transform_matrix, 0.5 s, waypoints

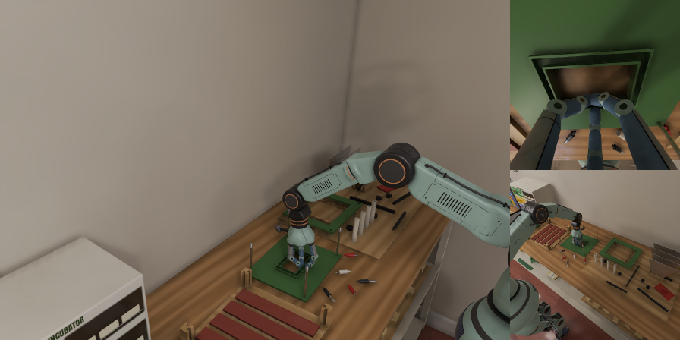R 590 23 844, -17 0 -99, -50 -86 9, 7, tips 0 -12 147, 6 -5 145, -13 8 144. Base. Camera 69 1031 1739, 53 -73 -44, -80 -60 2
matrix: 0.851 -0.498 -0.167 0.590 -0.505 -0.863 -0.002 0.023 -0.143 0.086 -0.986 0.844; gripper: 0.007; thumb: 0.000 -0.012 0.147; index: 0.006 -0.005 0.145; middle: -0.013 0.008 0.144
base: 0.000 0.000 0.000

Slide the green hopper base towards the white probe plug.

matrix: 0.854 -0.491 -0.173 0.576 -0.499 -0.867 0.000 0.023 -0.150 0.086 -0.985 0.841; gripper: 0.040; thumb: 0.000 0.023 0.121; index: -0.032 -0.018 0.106; middle: 0.021 -0.012 0.114
